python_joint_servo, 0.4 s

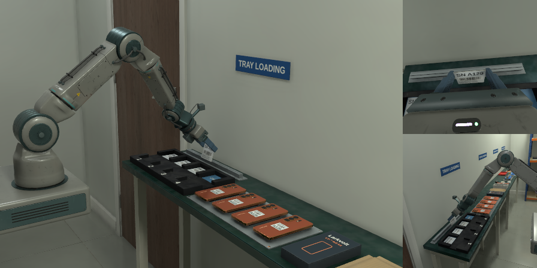R joints 3 45 16 99 63 -18 118, 740 73 91, 69 -3 -72, -4 -100 1, 75. Torso joints 535. Base. Camera -320 -1430 618, 55 80 -25, 83 -56 0
arm.servo_j([0.050, 0.793, 0.278, 1.730, 1.095, -0.314, 2.061])
arm.gripper.move(0.075)
torso.move(0.535)
base.move(0.000, 0.000, 0.000)

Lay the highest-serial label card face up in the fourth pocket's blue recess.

arm.servo_j([0.086, 0.771, 0.256, 1.687, 1.846, -0.238, 1.293])
arm.gripper.move(0.073)
